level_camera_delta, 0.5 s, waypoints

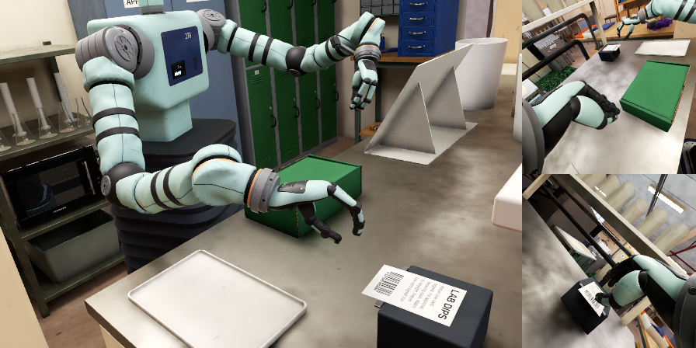R 91 317 506, 56 81 -18, 77 -59 -26, 23, tips 13 23 104, 18 58 105, 3 58 105. L 208 262 991, -41 91 -5, -28 -7 96, 0, tips 11 -37 102, 20 -42 105, 3 -42 106. Base. Camera 456, -4 39 92, 100 9 0

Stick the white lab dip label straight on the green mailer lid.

R525556479489501467502t500497500i500500500m500500500 L500500500t500500500i499502499m500501499 B500500500
